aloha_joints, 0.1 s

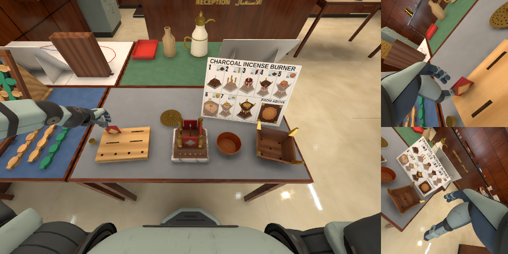R joints 165 1 -89 105 -77 -36 -20, 305 -471 418, 0 0 -100, 100 0 0, 81, tips 13 -11 103, 20 89 104, 5 90 105, -9 34 55. L joints 138 53 12 107 22 12 -44, 519 378 108, 1 0 -100, -100 -9 -1, 22, tips 12 -22 104, 20 -57 105, 6 -57 105, -8 -34 55. Torso joints 695. Base. Head 0 55. Camera 125 0 657, 57 0 -82, 0 -100 0
[2.403, 0.932, 0.207, 1.867, 0.387, 0.217, -0.765, 0.28, 0.012, -0.022, 0.104, 0.020, -0.057, 0.105, 0.006, -0.057, 0.105, -0.008, -0.034, 0.055, 2.886, 0.023, -1.560, 1.834, -1.342, -0.635, -0.357, 1.00, 0.013, -0.011, 0.103, 0.020, 0.089, 0.104, 0.005, 0.090, 0.105, -0.009, 0.034, 0.055, 0.695, 0.000, 0.000, 0.000, 0.002, 0.966]

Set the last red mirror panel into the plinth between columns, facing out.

[2.370, 0.929, 0.212, 1.860, 0.367, 0.231, -0.767, 0.28, 0.012, -0.022, 0.104, 0.020, -0.057, 0.105, 0.006, -0.057, 0.105, -0.008, -0.034, 0.055, 2.886, 0.023, -1.559, 1.834, -1.342, -0.635, -0.356, 1.00, 0.013, -0.010, 0.103, 0.020, 0.089, 0.104, 0.005, 0.090, 0.105, -0.009, 0.034, 0.055, 0.695, 0.000, 0.000, 0.000, 0.000, 0.965]
